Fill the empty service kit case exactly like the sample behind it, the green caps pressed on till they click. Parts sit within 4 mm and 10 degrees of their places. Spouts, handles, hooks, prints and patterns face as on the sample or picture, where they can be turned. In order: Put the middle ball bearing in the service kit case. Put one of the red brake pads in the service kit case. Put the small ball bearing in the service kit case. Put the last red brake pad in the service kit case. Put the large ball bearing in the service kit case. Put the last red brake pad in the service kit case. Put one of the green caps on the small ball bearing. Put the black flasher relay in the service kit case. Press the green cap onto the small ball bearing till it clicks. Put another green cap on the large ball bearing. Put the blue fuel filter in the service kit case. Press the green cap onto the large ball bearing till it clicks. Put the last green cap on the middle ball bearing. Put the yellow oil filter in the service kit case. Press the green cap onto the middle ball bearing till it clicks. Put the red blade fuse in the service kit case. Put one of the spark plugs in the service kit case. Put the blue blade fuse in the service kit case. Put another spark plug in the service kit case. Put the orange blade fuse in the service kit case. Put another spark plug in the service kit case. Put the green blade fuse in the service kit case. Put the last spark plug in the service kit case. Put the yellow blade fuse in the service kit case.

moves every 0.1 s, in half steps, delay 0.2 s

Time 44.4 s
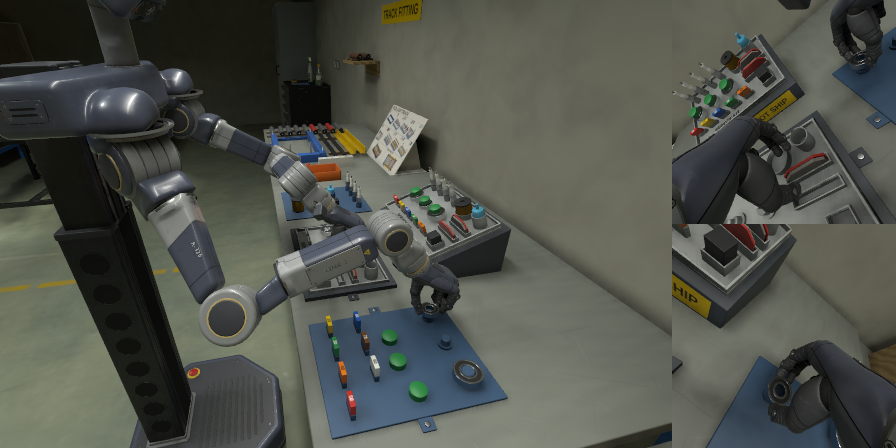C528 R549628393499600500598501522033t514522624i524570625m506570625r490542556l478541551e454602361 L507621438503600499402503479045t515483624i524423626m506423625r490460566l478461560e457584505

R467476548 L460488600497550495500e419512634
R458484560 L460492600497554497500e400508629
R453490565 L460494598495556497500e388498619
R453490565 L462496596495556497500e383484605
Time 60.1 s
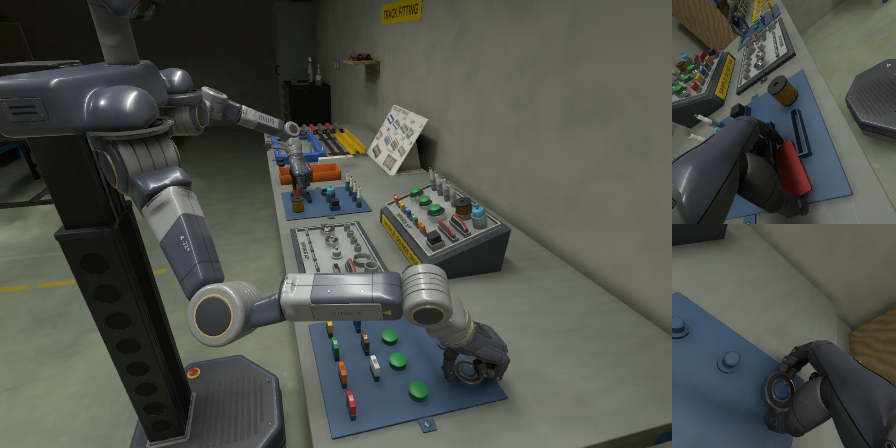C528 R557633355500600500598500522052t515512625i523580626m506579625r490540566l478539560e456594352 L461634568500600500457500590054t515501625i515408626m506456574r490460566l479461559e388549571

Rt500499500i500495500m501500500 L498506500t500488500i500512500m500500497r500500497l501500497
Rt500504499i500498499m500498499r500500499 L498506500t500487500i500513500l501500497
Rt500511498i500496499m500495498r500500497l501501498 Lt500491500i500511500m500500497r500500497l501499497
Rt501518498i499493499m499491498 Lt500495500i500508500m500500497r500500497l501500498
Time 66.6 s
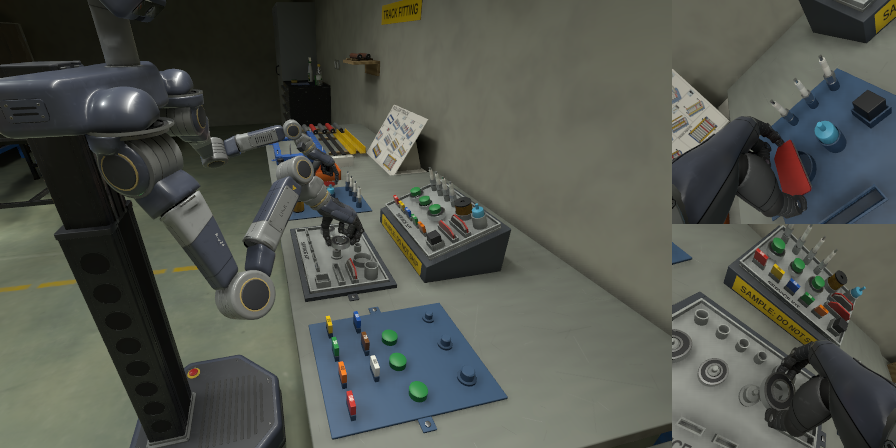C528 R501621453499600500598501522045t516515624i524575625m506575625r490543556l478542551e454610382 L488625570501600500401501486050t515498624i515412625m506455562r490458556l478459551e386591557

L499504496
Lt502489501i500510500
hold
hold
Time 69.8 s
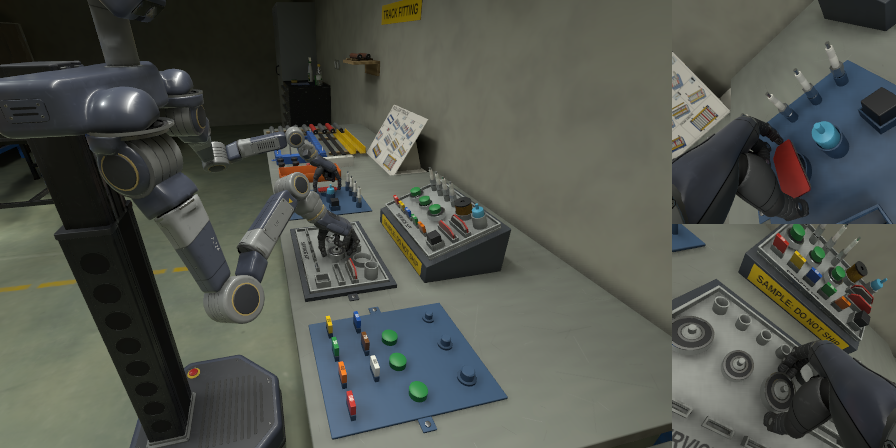C528 R499632456500600500598500522056t515510625i524581625m506581625r490542557l478541552e448613382 L490631570501600500402501478058t515503624i515406625m506455563r490458557l478459552e388594554

R499458496500498500500r500500503l500500503e529484500 L497496503477500495500m500500505r500500503l500500503
R503432488500490500500r500500502l500500502e543476493 L497496503475500494500r500500502l500500502
R510412475500480500500r500500502e546470486 L497496503477500495500r500500502
R518410455500470500500e537470469 L496496501479500495500
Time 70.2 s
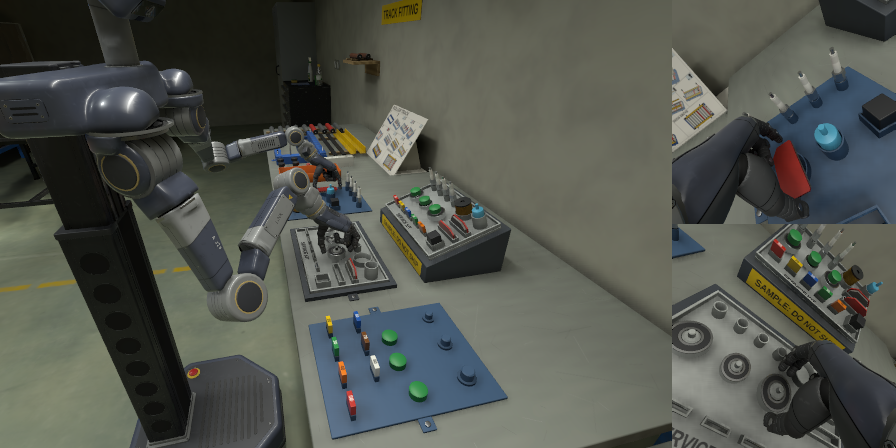C528 R499626455500600500597500523058t515510625i524583625m506583625r490541563l478540557e453610382 L489631570503599488402500478060t515504624i515403625m506457573r490459563l478460557e388594554

R529420435500466500500r500500501l501500501e526472455 L496496501479500495500l501500501
R534438421502464500500e510478445 L497498503479500495500r500501501
R535454418502464500500 L497498503479500495500
R535470416500462500500l500499501 L495500503477500495500r500501501l500501501
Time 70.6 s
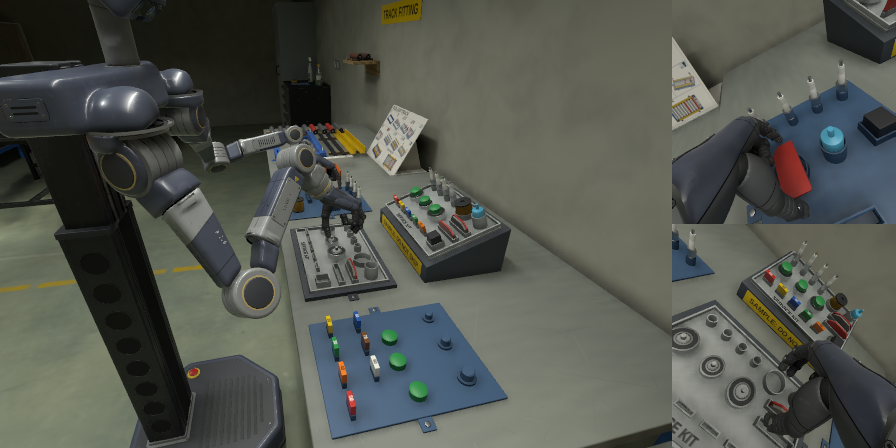C528 R503610447500600500591500541058t515510625i524583625m506583625r490541565l478540559e458606377 L489630570506596474402500478060t515504624i515403625m506457574r490459565l478460558e388594554

R537480418500462500500 L497500503477500495500
R537486418500462500500 L497500503479500495500
R537490418500462500500 L497500503479500495500e509496504
R535494418500462500500 L495502503479500495500
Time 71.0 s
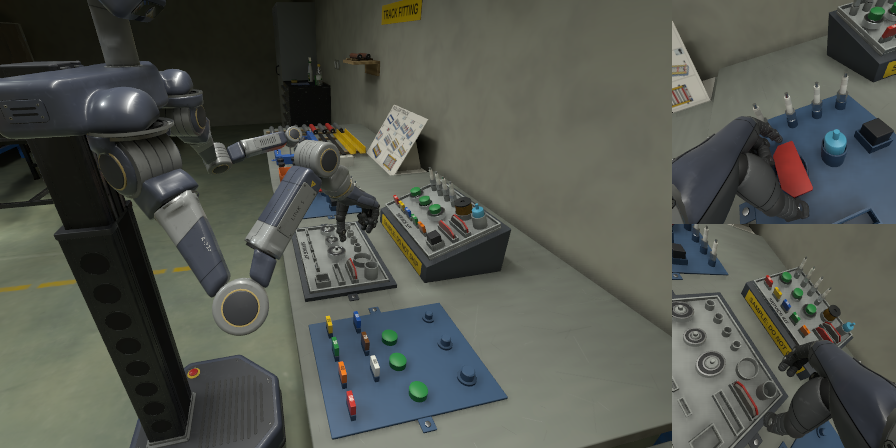C528 R512602427500600500574500568058t515510625i524583625m506583625r490541566l479539560e456601363 L489630571510589456402500478060t515504624i515403625m506457574r490460566l479461560e390595553

R535498418500464500500 L497502503479500495500
R537500418500464500500 L498502502479500495500
R537500416500462500500e513462468 L498502502480500496500
R538500412500462498500 L498504502480500496500
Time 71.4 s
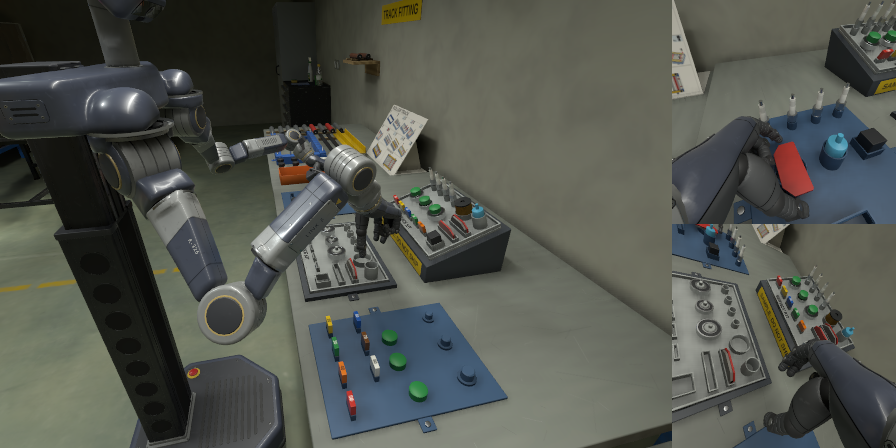C528 R520601409500600500552500585058t515510625i524583625m506583625r490541566l479539560e457596356 L489631571513580441402500478060t515504624i515403625m506457574r490460566l479461560e393595554

R539502408498462498500 L498504502482500496500
R542504405498464500500 L496502499490500498500
R543506405500466500500 L498498500
R537510414500470500500
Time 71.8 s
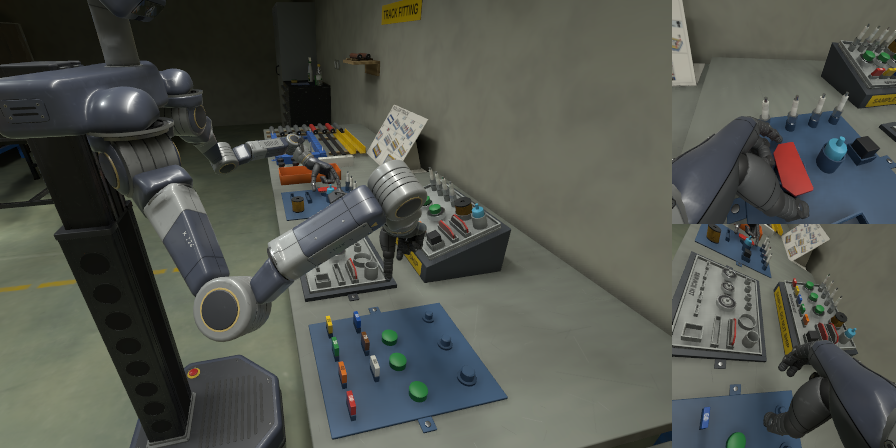C528 R529602390500600500526500597058t515510625i524583625m506583625r490541566l479539560e462586350 L489631571515571431402500478060t515504624i515403625m506457574r490460566l479461560e395595554

R530512427498478498500
R519516451498486498500
R510518475498492500500
R502512490
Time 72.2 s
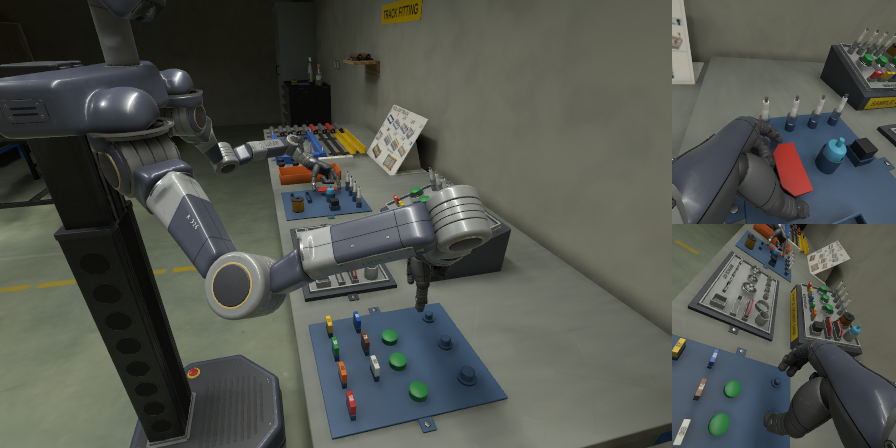C528 R538604372500600501507499600058t515510625i524583625m506583625r490541566l479539560e468576349 L489631571515571431402500478060t515504624i515403625m506457574r490460566l479461560e395595554

R498504498
hold
hold
hold
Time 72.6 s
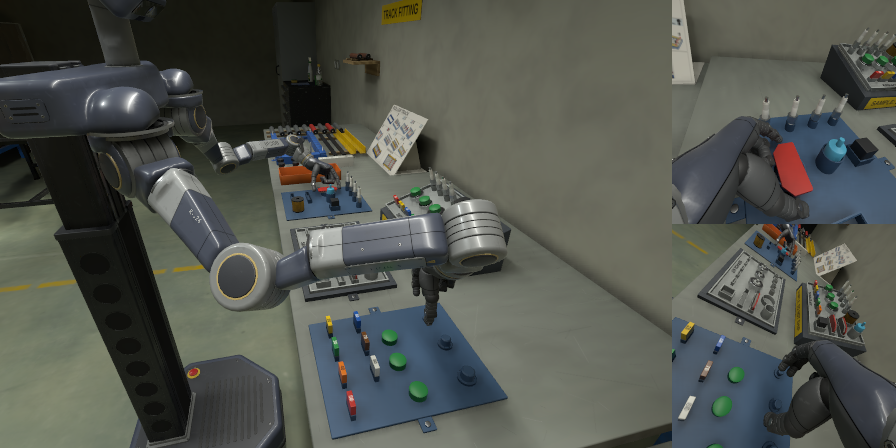C528 R538606370500600500504500600058t515510625i524583625m506583625r490541566l479539560e469576350 L489631571515571431402500478060t515504624i515403625m506457574r490460566l479461560e395595554

hold
R498498502
R497498503
hold
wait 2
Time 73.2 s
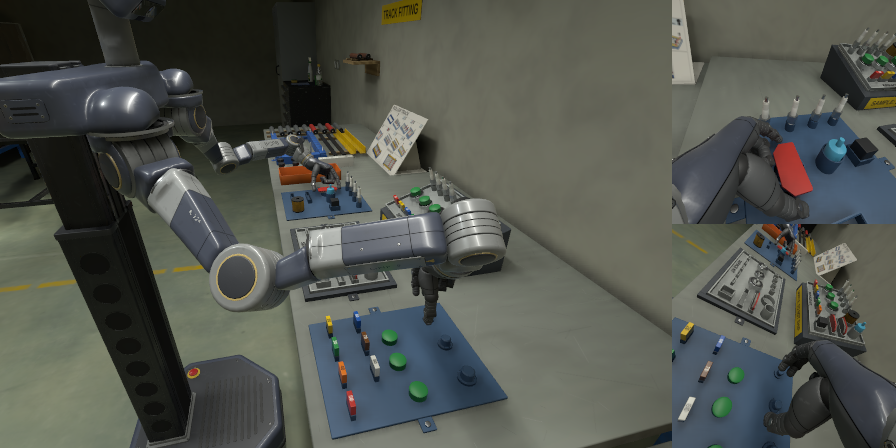C528 R538606371500600500504500600058t515510625i524583625m506583625r490541566l479539560e469576350 L489631571515571431402500478060t515504624i515403625m506457574r490460566l479461560e395595554

L500500502t500493500i500506500
L502500502498498500500
L500500502t500494500i500506500
Lt500499500i500506500
Li500502500
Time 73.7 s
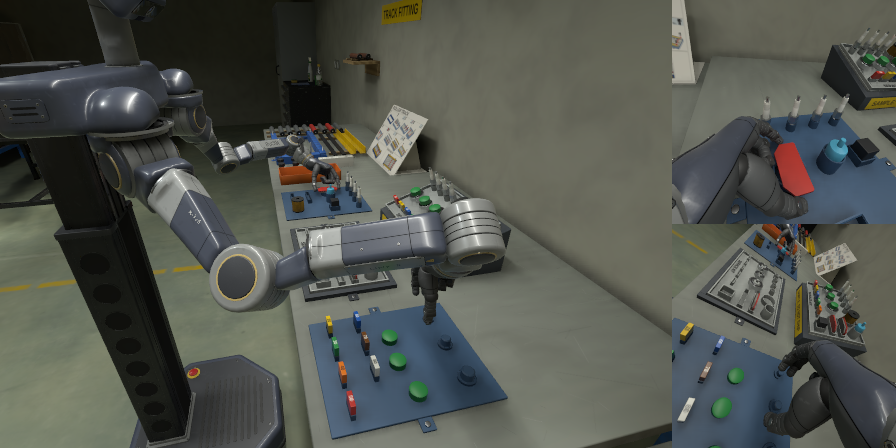C528 R538606371500600500504500600058t515510625i524583625m506583625r490541566l479539560e469576350 L489631572516570431403500477051t515498624i515408625m506457574r490460566l479461560e396595554

Lt499494501i500505501l500500499
Lt500488501i501508501m500500497r500500497l501499498
Lt500485500i501512500l501500497
Li501513500m500500497r500500497l501499497
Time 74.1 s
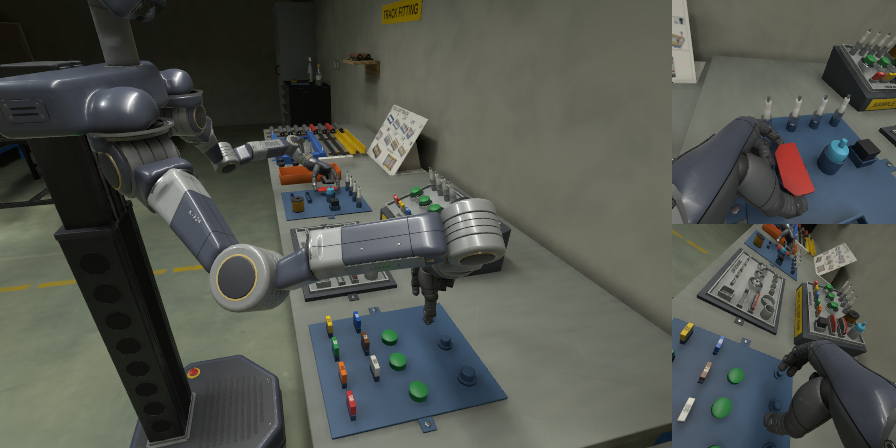C528 R538606371500600500504500600058t515510625i524583625m506583625r490541566l479539560e469576350 L489631572516570431403500477049t515498624i515410625m506457574r490460566l478461559e396595554

R498500500 Lm500500497r500500497
Lm500500497r500500497l501500498
Lm500500497r500500497l500500498
hold
Lm500500497r500499497l500500498
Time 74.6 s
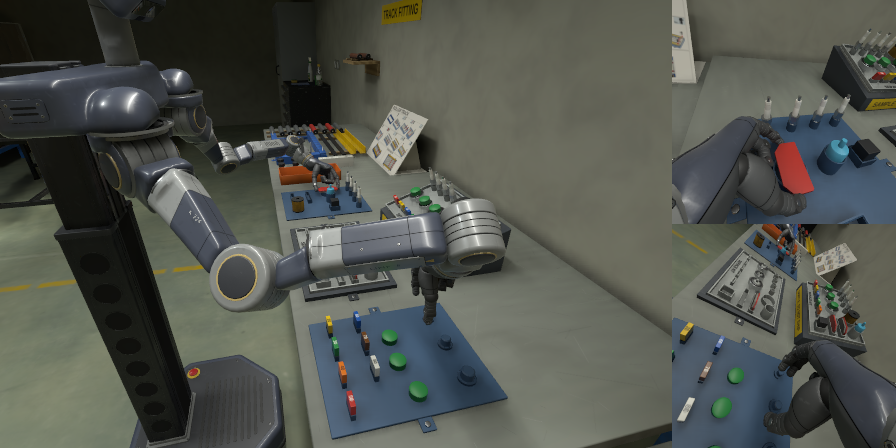C528 R538606371500600500504500600058t515510625i524583625m506583625r490541566l479539560e469576350 L489631572516570431403500477048t515496624i515410625m506456569r490460561l479460556e396595554

hold
L498494500t501488500i500512500m500500497r500499498l500499498
L498488500
L498480500m500499498r499499499
L498472498
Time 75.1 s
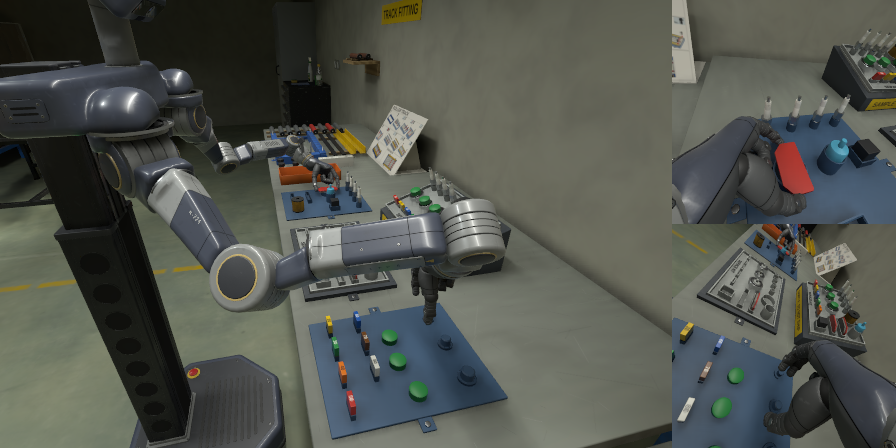C528 R538606371500600500504500600058t515510625i524583625m506583625r490541566l479539560e469576350 L489631572516570431403500477048t515496624i515410625m506456565r490459558l479460553e396595554

L499456496502502500500t501489500m500499499r500499499l500499499
L500442492506506501500i501511500r500499499
L502432474512512503500e494476519
L503432449516518501500r500499499e492476519
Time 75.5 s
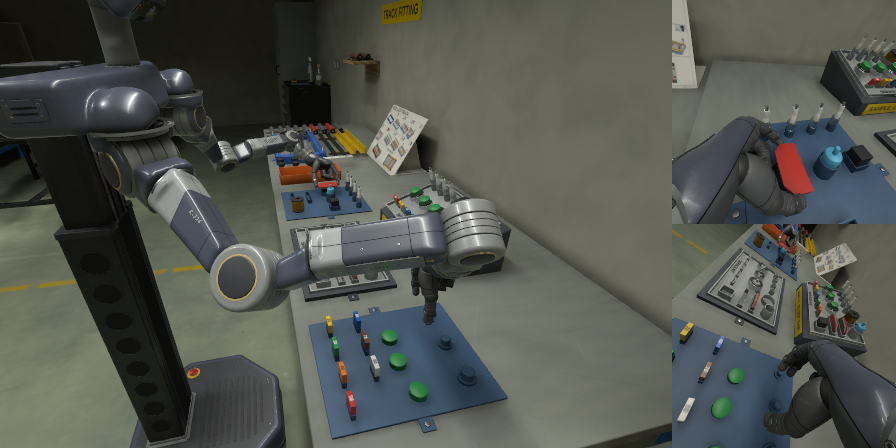C528 R538606371500600500504500600058t515510625i524583625m506583625r490541566l479539560e469576350 L489623571515571431402500478049t515496624i515410625m506455563r490458557l478459551e395592555

L505450431520520502500
L505472423520520502500
L505488421518520500500
L504494425518520500500
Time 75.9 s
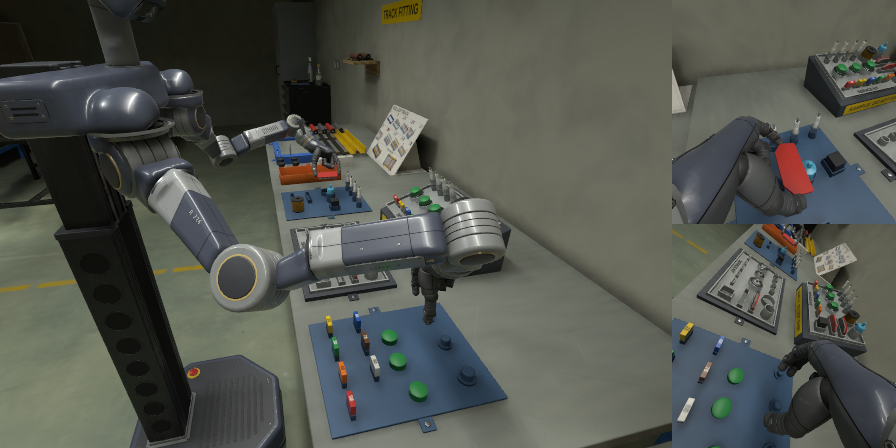C528 R538606371500600500504500600058t515510625i524583625m506583625r490541566l479539560e469576350 L490612560505580440400500491049t515496624i515410625m506455563r490457556l478458551e393590558

L506498428520522500500e510496502
L505498429521522498500e511492505
L503496433519520498500e512494503
L503496433519520496500e516496501
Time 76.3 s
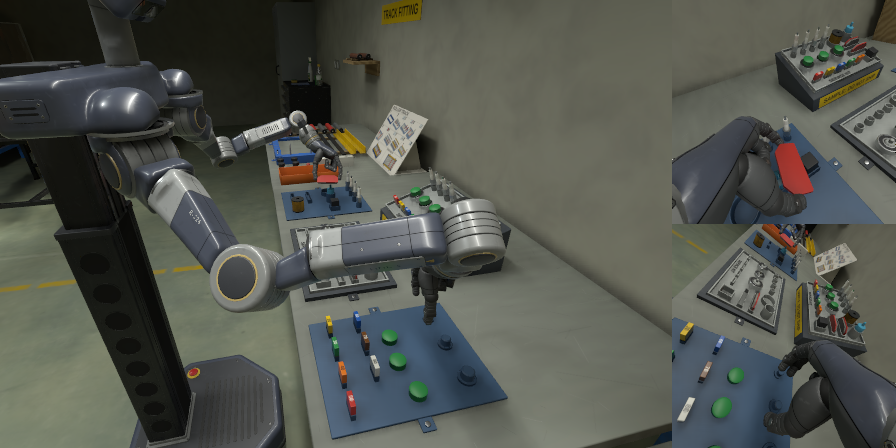C528 R538606371500600500504500600058t515510625i524583625m506583625r490541566l479539560e469576350 L491612544496588453400500507049t515496624i515410625m506455563r490457556l478458551e394589558

L502496435519520496500e520494502
L502498437519520496500e522494503
L502498437520520494500e524492503
L503498439518520494500
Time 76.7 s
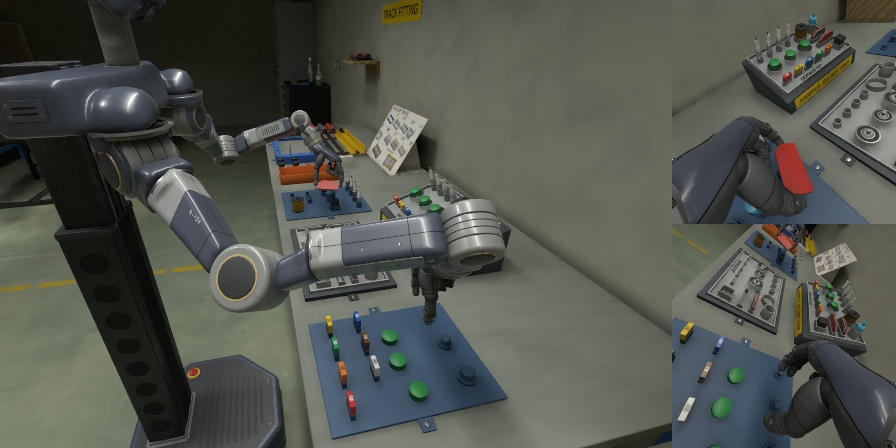C528 R538606371500600500504500600058t515510625i524583625m506583625r490541566l479539560e469576350 L492611530492594468402500522049t515496624i515410625m506455563r490457556l478458551e398588558

L501498439518520494500
L501496439518520492500
L501496439518520492500
L501498441518520492500
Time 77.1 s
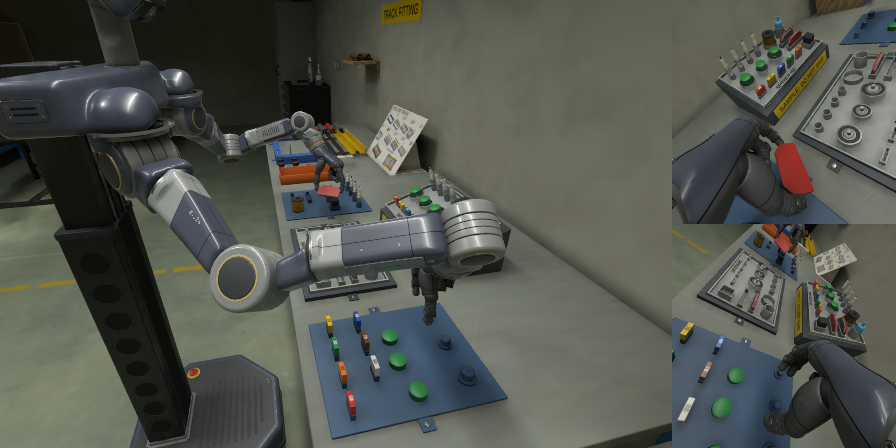C528 R538606371500600500504500600058t515510625i524583625m506583625r490541566l479539560e469576350 L493612519492598481406500535049t515496624i515410625m506455563r490457556l478458551e402587558

L499498440517520489500e533488499
L499498440517520489500e533486499
L498498442517520489500
L500498443517520487500
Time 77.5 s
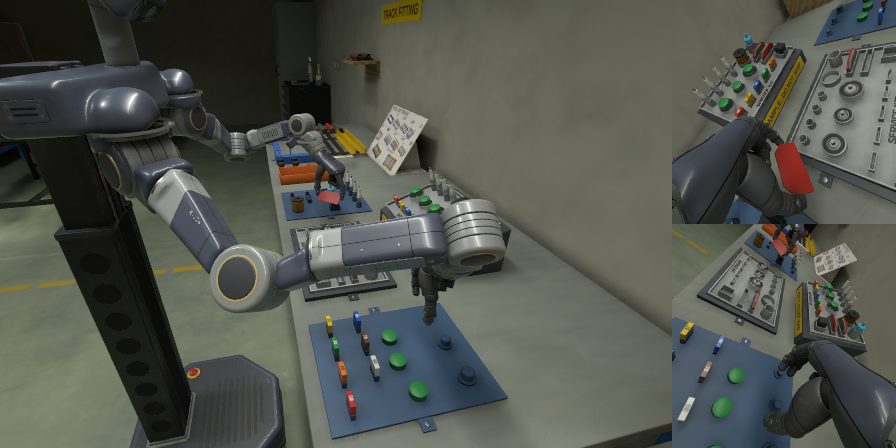C528 R538606371500600500504500600058t515510625i524583625m506583625r490541566l479539560e469576350 L494611506497600495413500549049t515496624i515410625m506455563r490457556l478458551e408586558

L501500441515520487500
L499500440515522487500
L498498442515522487500
L498498442514520485500e540490486
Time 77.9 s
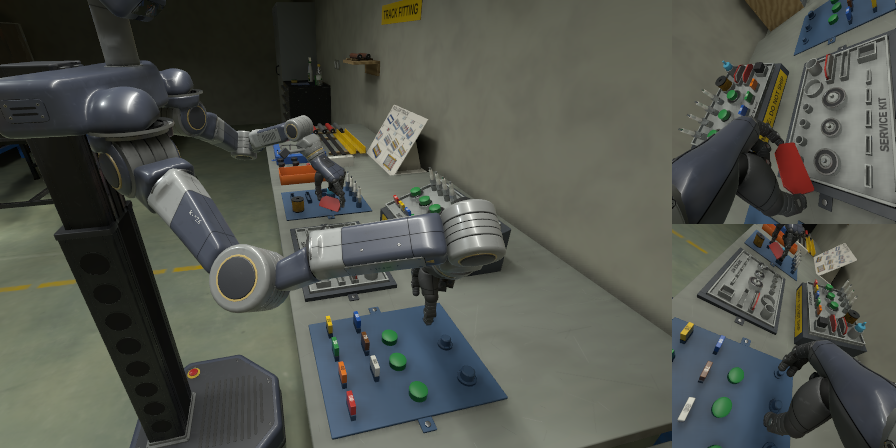C528 R538606371500600500504500600058t515510625i524583625m506583625r490541566l479539560e469576350 L494612492508599509423500563049t516496624i515410625m506455563r490457556l478458551e418584556

L499500440514520485500e540490484
L499500440514520485500e541494480
L499500440512520484500e540496476
L497502440512520484500e541496474
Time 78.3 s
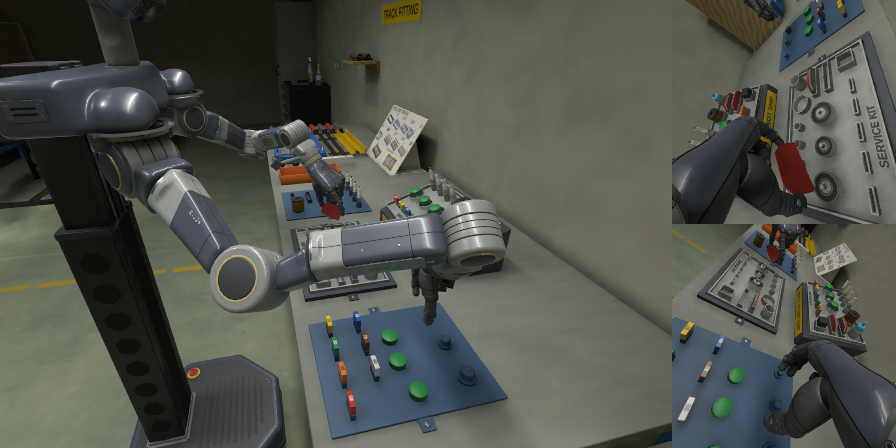C528 R538606371500600500504500600058t515510625i524583625m506583625r490541566l479539560e469576350 L495612481519597517432500574049t516496624i515410625m506455563r490457556l478458551e425582553

L497502440512520484500
L497502438510520482500
L498504436508520481500
L498506434508520481500
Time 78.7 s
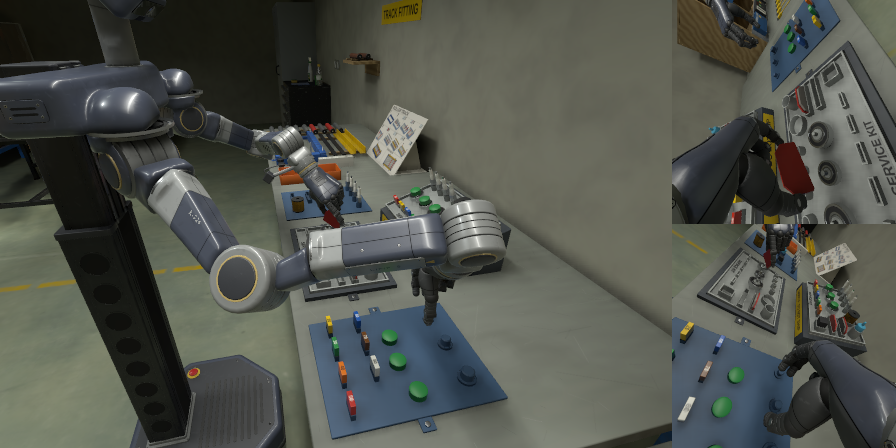C528 R538606371500600500504500600058t515510625i524583625m506583625r490541566l479539560e469576350 L496612466535591523446500584049t516496624i515410625m506455563r490457556l478458551e436581546

L499508432508520481500
L499510430508520481500e536500459
L499512428506520481500
L499518428506520481500
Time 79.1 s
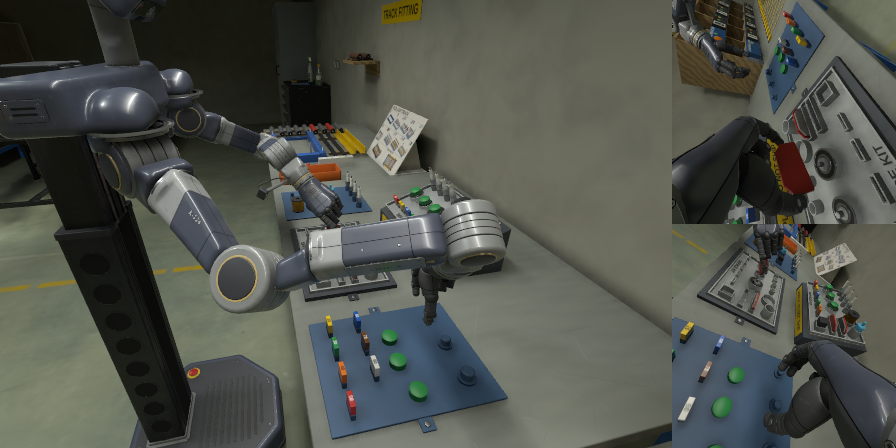C528 R538606371500600500504500600058t515510625i524583625m506583625r490541566l479539560e469576350 L497614451551583522459500591049t516496624i515410625m506455563r490457556l478458551e444582537

L498528428506520481500
L498536434504518482500
L499538459503514488500t499489500i501511501
L497532485501508494500
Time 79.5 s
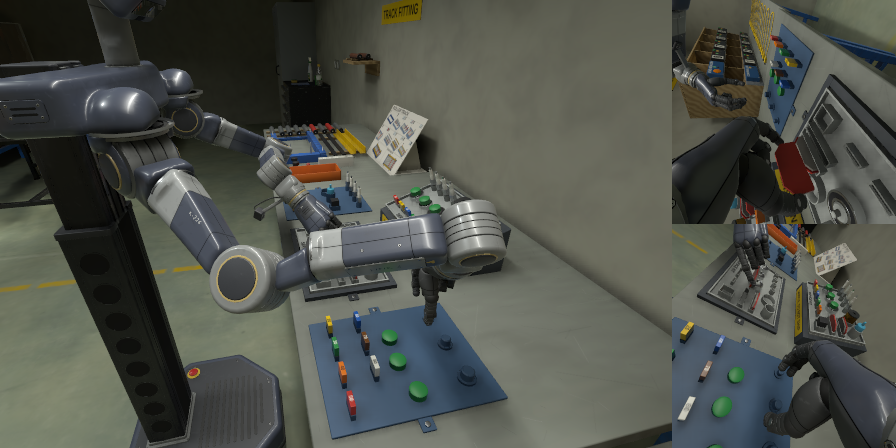C528 R538606371500600500504500600058t515510625i524583625m506583625r490541566l479539560e469576350 L498619435565574518473500596049t516496624i515410625m506455563r490457556l478458551e448586527

L496518499
L498504502498500498500
L498498502
hold
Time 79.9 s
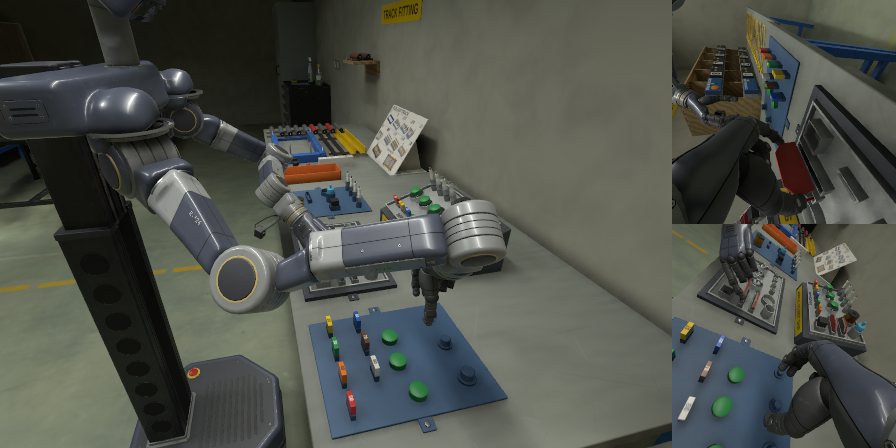C528 R538606371500600500504500600058t515510625i524583625m506583625r490541566l479539560e469576350 L498624431568571515478500598049t515496624i516410626m506455563r490457556l478458551e447588526

L498498502
L499500504
L501504506
L501506504
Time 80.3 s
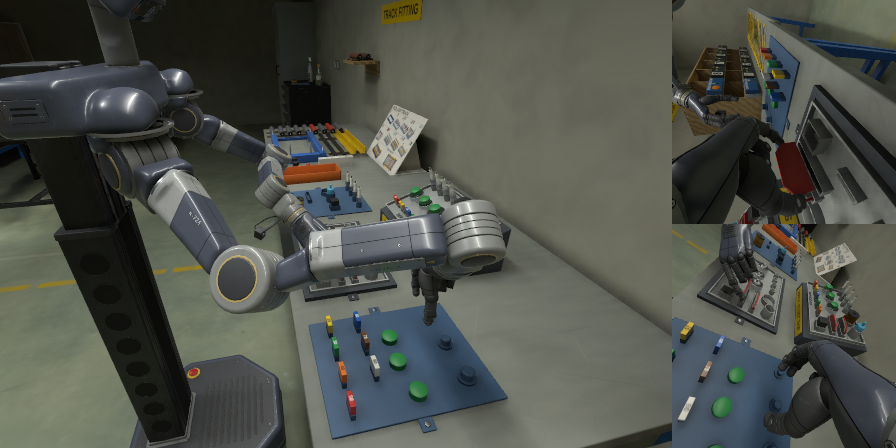C528 R538606371500600500504500600058t515510625i524583625m506583625r490541566l479539560e469576350 L498624431569571515478500598049t515496624i516410626m506455563r490457556l478458551e447589526

L500506502
L496506501
L496504501
L496502501
